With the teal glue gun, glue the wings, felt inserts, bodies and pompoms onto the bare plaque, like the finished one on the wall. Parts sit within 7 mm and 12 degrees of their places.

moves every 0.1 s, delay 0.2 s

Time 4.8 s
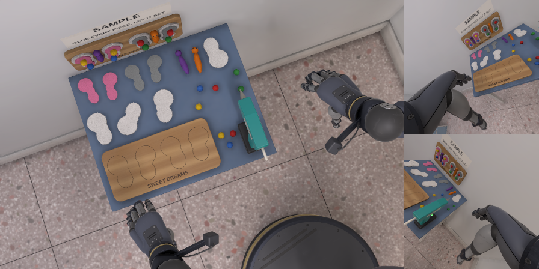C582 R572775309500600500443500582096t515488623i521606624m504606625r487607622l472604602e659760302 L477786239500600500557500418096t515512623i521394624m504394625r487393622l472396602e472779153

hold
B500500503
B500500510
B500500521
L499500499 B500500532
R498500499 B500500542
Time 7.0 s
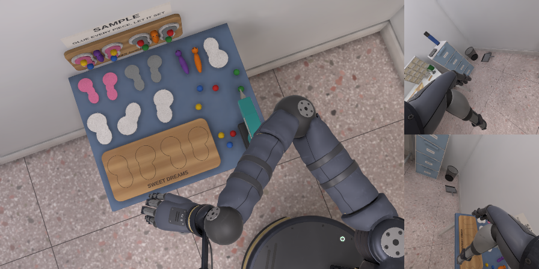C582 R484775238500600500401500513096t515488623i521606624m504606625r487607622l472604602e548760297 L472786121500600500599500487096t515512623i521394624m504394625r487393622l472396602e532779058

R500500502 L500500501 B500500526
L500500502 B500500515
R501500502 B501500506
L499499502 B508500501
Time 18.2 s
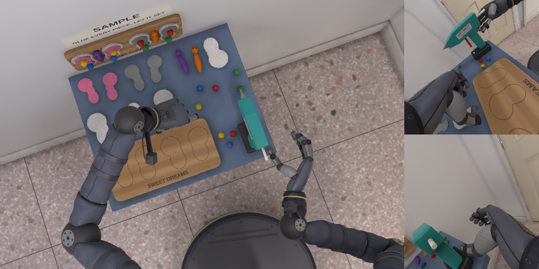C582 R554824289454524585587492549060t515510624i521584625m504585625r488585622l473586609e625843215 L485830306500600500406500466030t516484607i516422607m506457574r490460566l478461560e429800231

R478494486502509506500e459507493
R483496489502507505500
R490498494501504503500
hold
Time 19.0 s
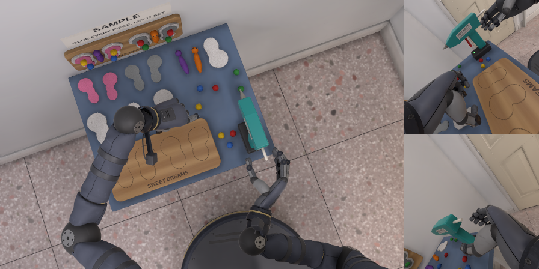C582 R543821282466517592594500534060t515510624i521584625m504585625r488585622l473586609e604847210 L485830306500600500406500466030t516484607i516422607m506457574r490460566l478461560e429800231

R494503521
R492504524
R492504523t500505500i500496500m500496500r500496500l500497500
R493503520t500506500i500495500m500495500r500495500l500496500e494497514
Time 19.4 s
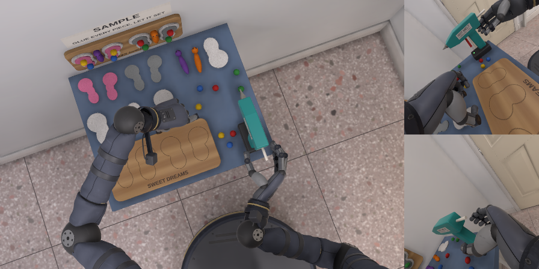C582 R541822288466517592594500535060t515510624i521584625m504585625r488585622l473586609e603846213 L485830306500600500406500466030t516484607i516422607m506457574r490460566l478461560e429800231

R495502515i500495500m500495500r500495500l500496500
R498501508t500504500i500495500m500495500r500495500l500496500
Rt500504500i500495500m500495500r500495500l500496500
R500500500i500495500m500495500r500495500l500496500
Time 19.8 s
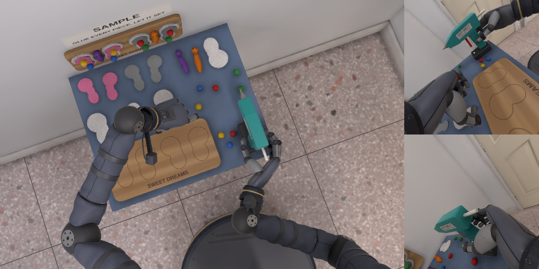C582 R538823296466517592594500535048t515515625i521579625m504579625r488580622l473581609e600845218 L485830306500600500406500466030t516484607i516422607m506457574r490460566l478461560e429799231

Rt500504500i500495500m500495500r500495500l500496500
Rt500504500i500495500m500495500r500495500l500496500
Rt500504500i500495500m500495500r500495500l500496500
Rt500504500i500495500m500495500r500495500l500496500
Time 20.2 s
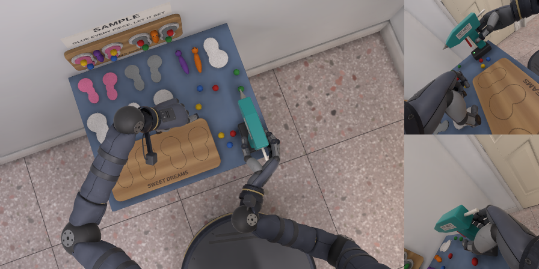C582 R538823296466517592594500535039t515519625i521573625m504573625r488574622l473577609e600845218 L485830306500600500406500466030t516484607i516422607m506457574r490460566l478461560e429799231

Rt500504500i500495500m500495500r500495500l500496500
Rt500505500i500495500m500495500r500495500l500496500
Rt500505500i500495500m500495500r500495500l500496500
Rt500505500i500501500m500500499r500495500l500495500
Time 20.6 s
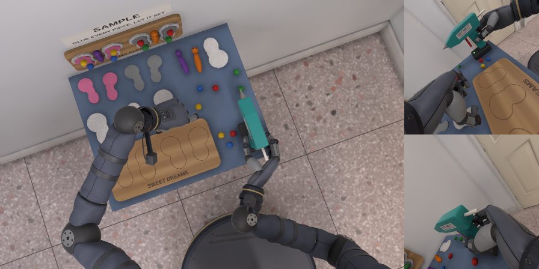C582 R538823296466517592594500535027t515524625i521567625m504567626r488567622l473571609e600845218 L485830306500600500406500466030t516484607i516422607m506457574r490460566l478461560e429799231

R500499500t500508498i500496499m500498499r500495500l500492500
R500495500t501521493i500490497m500495498r500497499
R500489500t503533487i499483494m500491497r500494498
R500482500t504535486i499483494m500491497r501493498l500498499
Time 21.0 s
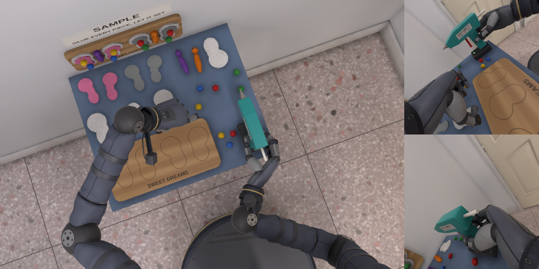C582 R538822296466518592594500535024t515526624i521565625m504565625r487564622l472564610e600845218 L485830306500600500406500466030t516484607i516422607m506457574r490460566l478461560e429799231

R499478502500499500500t504534486i499481494m500490497r501495498l500497499
R498476506497495496500i500481493r501495498
R497476511494491491500l500499500e500495520
R497477514493486487500i500480493r500496499
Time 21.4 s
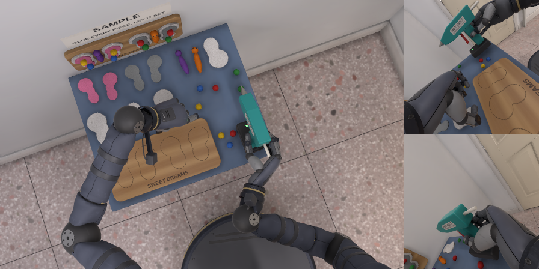C582 R538814298464521591593498538022t516528624i520566625m503564625r488563621l472561609e597845221 L485830306500600500406500466030t516484607i516422607m506457574r490460566l478461560e429799231

R497479516492483484500
R496479516492482483500
R496479517493481484500
R497480517494479484500e515484535
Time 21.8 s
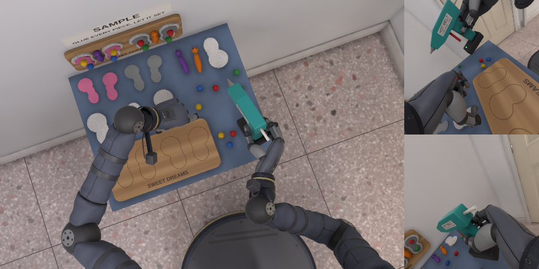C582 R535806304451541577579485559022t516528624i520565625m503564625r487563621l472562609e599841233 L485830306500600500406500466030t516484607i516422607m506457574r490460566l478461560e429799231

R498481517495479484500t501533486m501490496l501499500e523478541
R500483516497479485500e526475538
R501484515498478486500e527476531
R501486514499477486500e528476525
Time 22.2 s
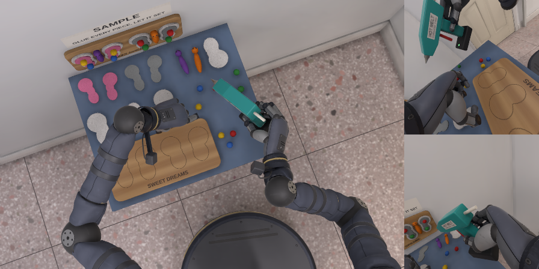C582 R534800310442557558556475579022t516528624i520565625m503564625r487563621l472561609e605835245 L485830306500600500406500466030t516484607i516422607m506457574r490460566l478461560e429800231

R502488514501477487500e530475520
R504491513502476489500
R505493511504476490500
R505495510506476490500
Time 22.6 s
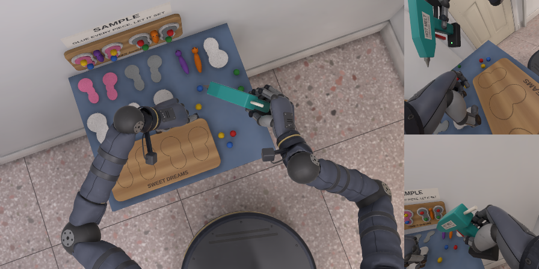C582 R534795316438571534514467593022t516528624i520565625m503564625r487563622l473561609e620822258 L485830306500600500406500466030t516484607i516422607m506457574r490460566l478461560e429799231

R505497508508476491500t500533486l499499500
R505500506509477492500
R505503503510477493500
R504505501511477494500
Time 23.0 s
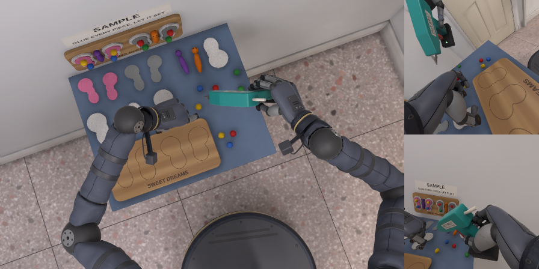C582 R536794319439577520475457587022t516528624i520565625m503564625r487563622l472561609e634812260 L485830306500600500406500466030t516484607i516422607m506457574r490460566l478461560e429799231

R503506500512477495500
R501508499512477496500
R499508498513477497500
R497508496514477498500
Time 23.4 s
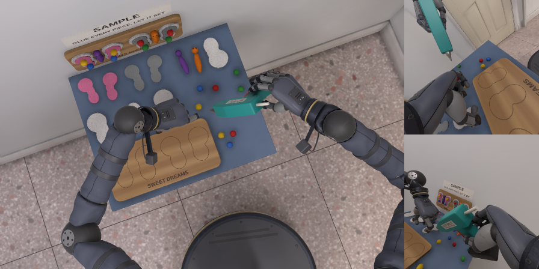C582 R537797319440579513444447564022t516528624i520565625m503564625r487563622l472561609e643805260 L485830306500600500406500466030t516484607i516422607m506457574r490460566l478461560e429799231

R496508496514478499500
R494508495514478501500
R492507494515477502500
R491507494515478504500t499533486
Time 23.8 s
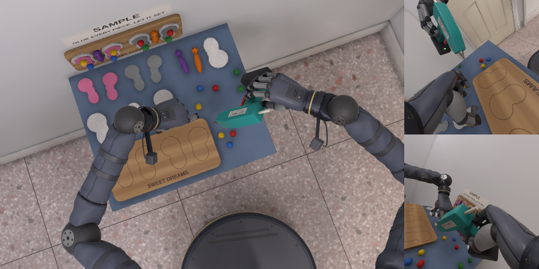C582 R535801317437578508428438531022t516528624i520565625m503564625r487562622l472561609e641805261 L485830306500600500406500466030t516484607i516422607m506457574r490460566l478461560e429799231

R490505495515479505500
R490505495513482505500
R492502496511486505500
R496501497506492503500
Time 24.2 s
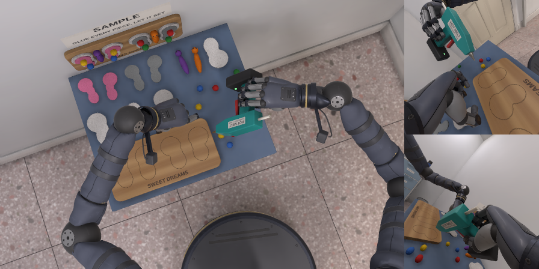C582 R531804315431572504428431494022t516528624i520565625m503564625r487562622l472561609e631811262 L485830306500600500406500466030t516484607i516422607m506457574r490460566l478461560e429799231

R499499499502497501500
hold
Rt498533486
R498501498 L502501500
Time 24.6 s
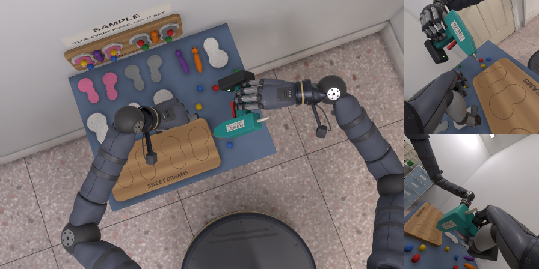C582 R529804315428570502431429485022t516528624i520565625m503564625r487562622l472561609e628812263 L485830306500600500406500466030t516484607i516422607m506457574r490460566l478461560e429799231

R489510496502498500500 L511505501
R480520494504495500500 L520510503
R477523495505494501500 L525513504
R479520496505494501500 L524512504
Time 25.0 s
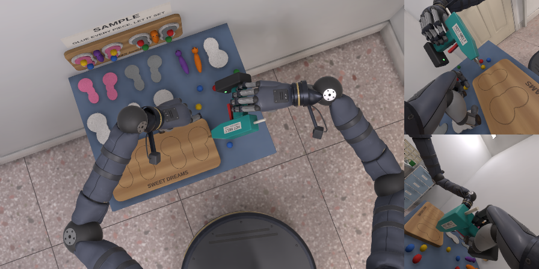C582 R525809313429570501431430481022t516528624i520565625m503564625r487563622l472561609e624814263 L489832306500600500406500466030t516484607i516422607m506457574r490460566l478461560e431801233

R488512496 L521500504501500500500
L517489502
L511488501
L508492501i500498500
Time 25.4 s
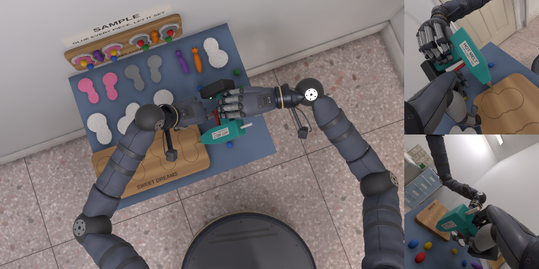C582 R519815312428569500433430474022t516528624i520565625m503564625r487563622l471561609e619816263 L498834308500600500406500466029t516484607i516424607m506457574r490460566l478461560e435803237

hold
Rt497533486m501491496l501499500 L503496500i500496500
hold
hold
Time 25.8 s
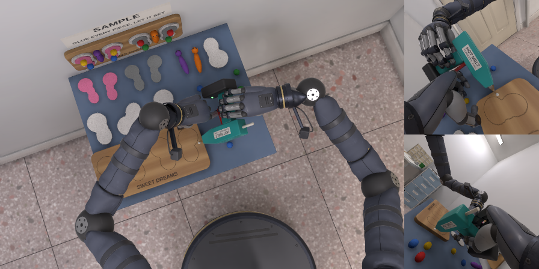C582 R519814312428569501433430474022t515527624i520564625m504563625r487562622l472561609e619816263 L499833309500600500406500465029t516484607i516425607m506457574r490460566l478461560e436802238

R505494500i500483494 L496500498i499495500
R510488502 L490503497
R508490501 L492501498
Li500501500
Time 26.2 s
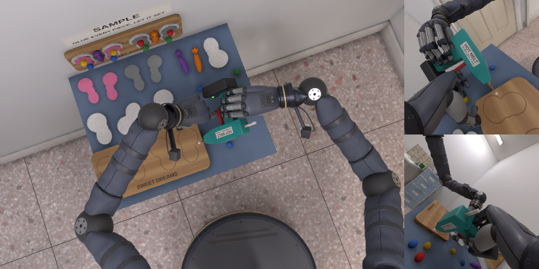C582 R522812313428569500433431475022t514527624i520564625m504563625r487563622l472561610e620815263 L497833308500600500406500466031t516484607i516420607m506457574r490460566l478461560e435802236

L499500499i500502500
hold
hold
Li500501500
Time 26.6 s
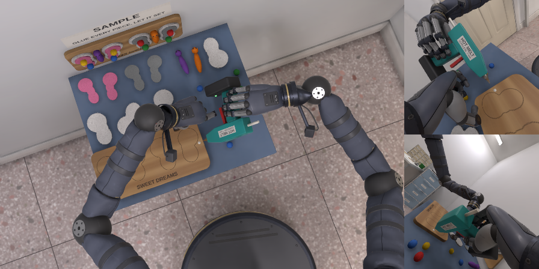C582 R522811313428569500433430475022t514527624i520564625m504563625r487563622l472561610e621815264 L496833308500600500406500466030t516484607i516421607m506457574r490460566l478461560e434802236

hold
R501498500
Rt499534486
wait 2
R489499497 L493502498
R478500495499502500500 L485505497
R473505494498503500500 L480506497
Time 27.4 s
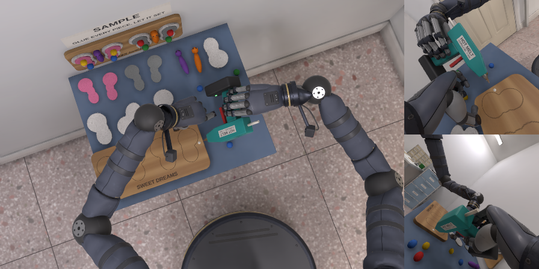C582 R521811312428569500433430475022t514527624i520564625m504563625r487562622l472561610e620815264 L496834308500600500406500466030t516484607i516422608m506457574r490460566l478461560e434802235

R477509494e490504500 L482504497
R488506496500501500500 L496496500
R497501499500501500500 L509488502
R501498500 L512488502
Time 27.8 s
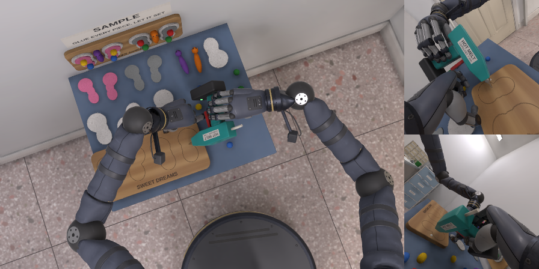C582 R511814310429570501432430478022t514527624i520564625m504563625r487563622l472561610e615817264 L489835307500600500406500466030t516484607i516422608m506457574r490460566l478461560e431802232

L508492501
L505495500500500500500
Rt500534487m501492497l500498499 Li500497500
Li500496500
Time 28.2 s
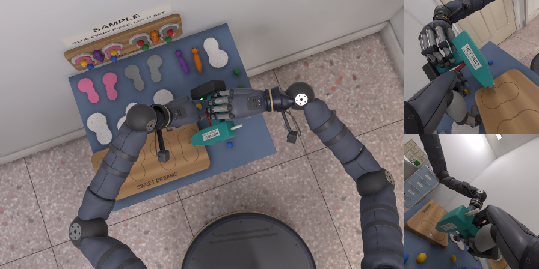C582 R512814311428570501432430479022t514527624i520564625m504563625r487562622l472561610e616816264 L492832308500600500406500465029t516484607i516425608m506457574r490460566l478461560e432802234

hold
R500499498 L502498499i500495500
R509490498 L496501498
R519481496 L490504499501502500500
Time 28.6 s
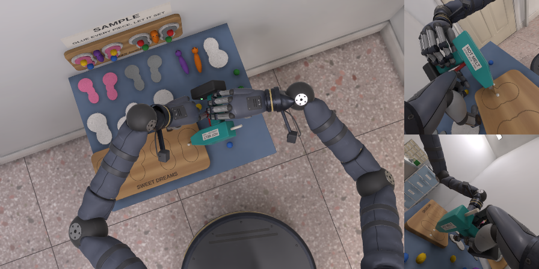C582 R512814311428570501432430479022t515526624i520564625m504563625r487562621l472561609e616816264 L492832308500600500406500465029t516484607i516424608m506457574r490460566l478461560e432802234

R523478488 L482504508500506500500i499498500
R522480478 L475504517500510501500i500501500
R517487470 L474504523500512500500i500502500
R513491467 L475507523500513500500
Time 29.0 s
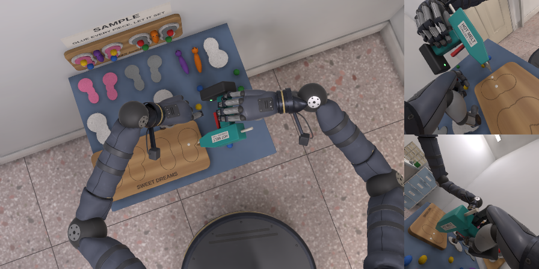C582 R521806305429570501431430479022t515527624i520564625m504563625r487562621l472561609e625815262 L484834311500600500404500473031t516484607i516420608m506457574r490460566l478461560e433801236

R510494464e524502486 L478513520500513500500
R508494466e522500487 L482516515500512501500i500501500
R505496479e513500492 L490511508501507501500
R502498493
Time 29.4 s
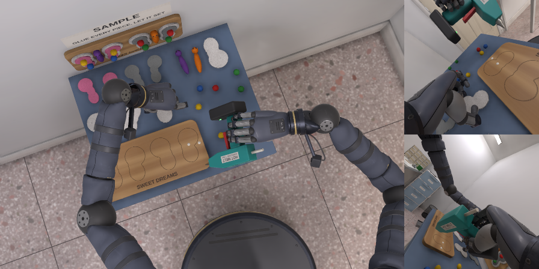C582 R525803291429570502431430479022t515527624i520564625m504563625r487562621l472561609e635816256 L475839320500600499400500492030t516484607i516422608m506457574r490460566l478461560e440798245

Rt500535486m500492497
hold
hold
hold
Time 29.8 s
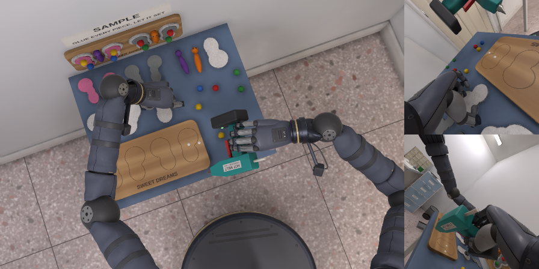C582 R525803289429570501431430479022t515527624i520564625m504563625r487562621l472561609e636816256 L474840320500600500400500494030t516484607i516422608m506457574r490460566l478461560e440797245

L500507500
L500514501t500497499i500504500
L500512500t500496499i500505500
L500505500i501505500
L500500500500500500500t501495500i501505500
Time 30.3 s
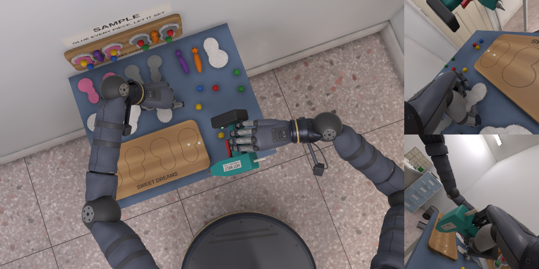C582 R526803289429570501432430479022t515527624i520564625m504563625r487562621l472561609e636816256 L474844321500600500400500494028t516483607i516424608m506457574r490460566l478461560e441799245

Li501505500
Li501505500
Lt500501499i500501499
L500499499t499499499i500503498m500500497r500500498l501500498
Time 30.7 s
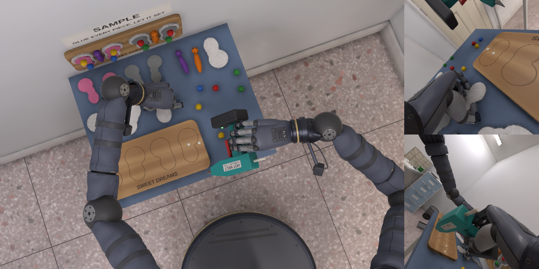C582 R526803289428570501432430479022t515527624i520564625m504563625r487562621l472561609e636816256 L474844321500600500400500494021t517479607i517429608m506457574r490460566l478461560e442799245

L500493499t500498499r500500497
L501484497m500500497l501500497
L507476489500498500500i500503500m500500497r500500497e487494492
L514475479500497500500m500500497r500500497l500500498
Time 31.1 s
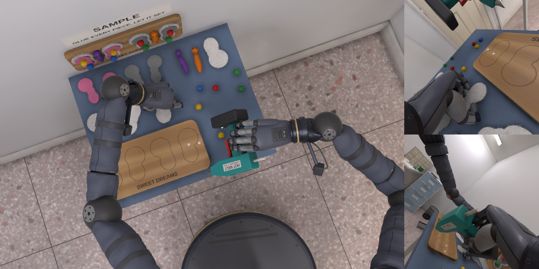C582 R525803289428570501432430479022t515527624i520564625m504563625r487562621l472561609e636816256 L474842321500600500400500494021t516479606i517430607m506456572r490460564l479461558e441798245

L521484467500497500500m500500497r500499498l500499498
L525494460500496500500
L527500458499496499500
L526503459499497499500t500498499r500499499
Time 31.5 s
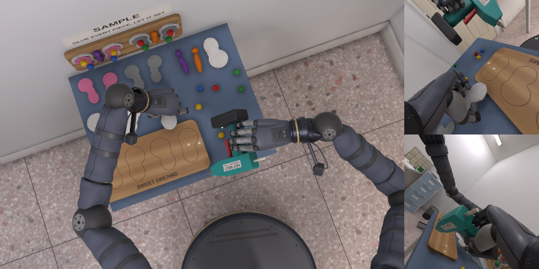C582 R526803289428570501432430479022t515527624i520564625m504563625r487562621l472561609e636816256 L479834312500600501400500490020t517479607i517430608m506456569r490460561l479460555e434798239

L522509466500497500500i501504498m500500499l500500499
L517513475500497500500t500497499i501505498m500499498r500499498
L509509487t500498499l500500498
Rt501534486 L503503496t500499499i501504499l500500499
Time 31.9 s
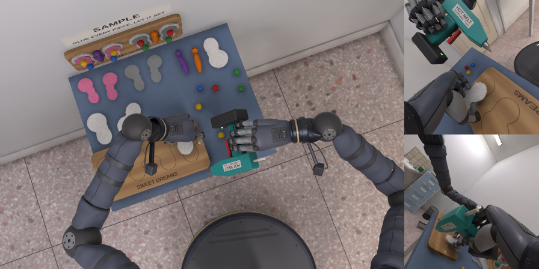C582 R526803289428570501432430479022t515527624i520564625m504563625r487562621l472561609e636816256 L490836295499600500401499485020t517478607i517429608m506456568r490459560l479460555e428803228

Lm500500501l500500501
Lr500500501
L500500500500499499500
L500505500500498499500
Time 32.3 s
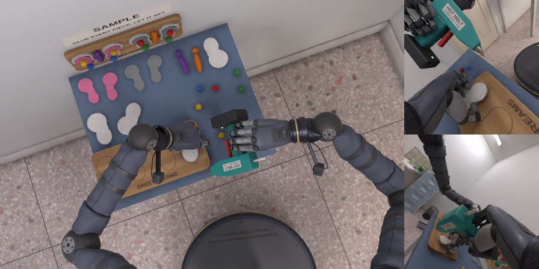C582 R526803289428570501432430479022t515527624i520564625m504563625r487562621l472561609e636816256 L493839292500600500401500483021t517479607i517429608m506456567r490458559l478460554e428804225

L499509500500497500500i500503499
L499507499t500499500i500501500
L500503499t500501500i500499500
L500501500t500503500i500498500
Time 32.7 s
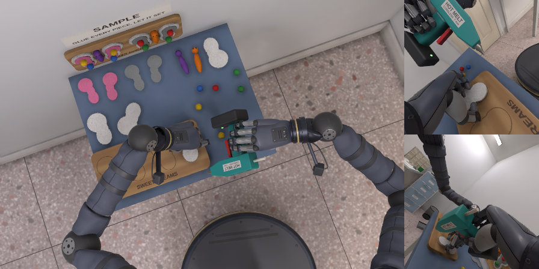C582 R525803289428570501432430479022t515527624i520564625m504563625r487562621l472561609e636816256 L492841292500600500402500480021t517479606i517429608m506456567r490458560l478460555e428805224

Lt499504500i500496500
Lt499505501i499495500
Lt499502500i499495500m500501503r500500502l500500502
L500498500t500501500m500501505r500502503l501501503
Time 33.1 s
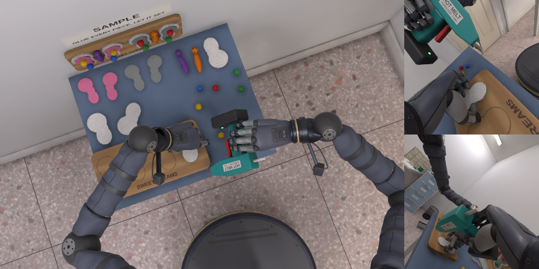C582 R526803289428570501432430479022t515527624i520564625m504563625r487562621l472561609e636816256 L492842292500600500402500480025t516482607i517427608m506456567r490458560l478460555e428805224

L500492500i500499499m500500505r500501504l501502503
L500486499m500500504r500502503l501501503
L500489499r500500502l500500502
Lr500500502
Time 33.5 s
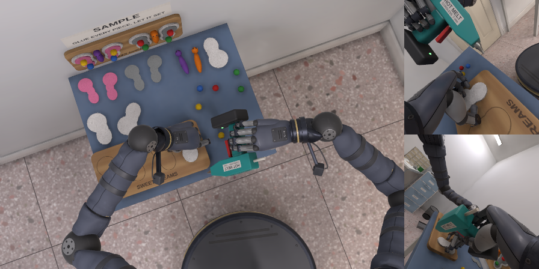C582 R526803289428570501432430479022t515527624i520564625m504563625r487562621l472561609e636816256 L492839292500600500402500480028t516483607i516423608m506456572r490460563l479461558e427804225

hold
hold
Le495491502
Le490480503
